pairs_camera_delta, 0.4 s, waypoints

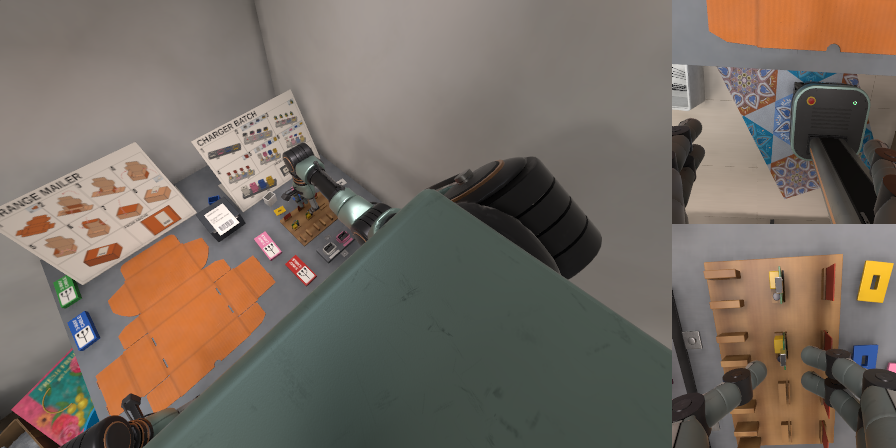R -105 -66 887, 0 51 86, -70 -62 37, 27, tips 0 -23 145, 12 22 146, -12 22 146. L -333 434 529, 0 50 86, 72 -60 35, 126, tips 0 75 145, 12 -74 147, -12 -74 147. Base. Camera 816, 0 -50 -87

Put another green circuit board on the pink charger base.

R: position x=+1 y=+3 z=+6 rotation rx=+0.3 ry=-0.1 rz=+0.4 grip=-2 thumb thumb_x=+0 thumb_y=+2 thumb_z=+0 index index_x=+0 index_y=-2 index_z=+0 middle middle_x=+0 middle_y=-2 middle_z=+0 | L: position x=+0 y=+0 z=+0 rotation rx=+0.0 ry=+0.0 rz=+0.0 | base forward=+0 left=+0 turn_left=+0.0
